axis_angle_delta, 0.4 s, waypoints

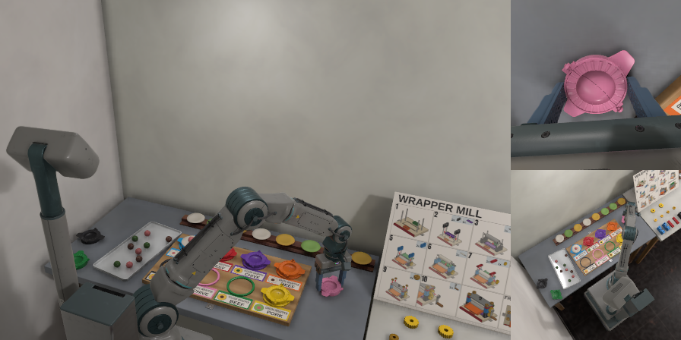R 480 -418 20, 0 0 -100, -65 76 0, 75. Base. Camera -743 -559 1071, 84 29 -46, 34 -94 3

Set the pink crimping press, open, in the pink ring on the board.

position: -0.1 0.1 1.5; rotation: 0.02 0.01 -1.00 0.3; gripper: 7.0
base: 0.0 0.0 0.0
